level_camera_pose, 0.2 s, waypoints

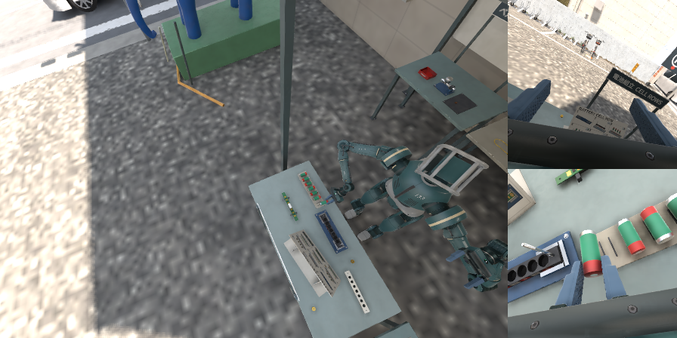R 386 1657 500, -60 76 -24, -20 15 97, 25. L 751 1097 -1, -89 7 -44, -44 -28 85, 110. Base. Camera 1743, -11 89 44, 99 12 0
R597914375440576476480515597025 L688774250411507456456472585110 B500500500

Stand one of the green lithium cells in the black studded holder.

R602909370448582477492522597017
